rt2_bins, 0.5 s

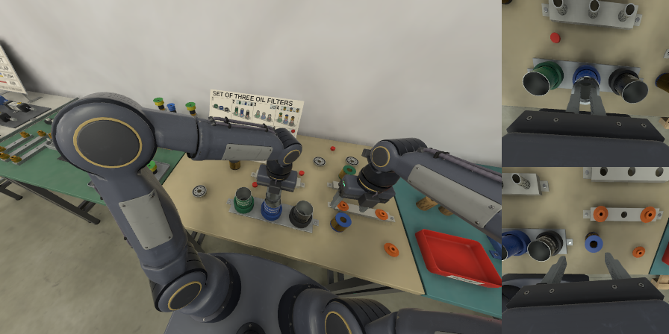R 352 -210 152, 0 0 -100, 10 -100 0, 74. L 349 20 124, 0 0 -100, 0 -100 0, 17. Base. Camera 46 19 621, 62 16 -77, 25 -97 0

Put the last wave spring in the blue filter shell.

0 128 128 128 128 128 128 84 125 126 123 128 128 128 212 128 128 128
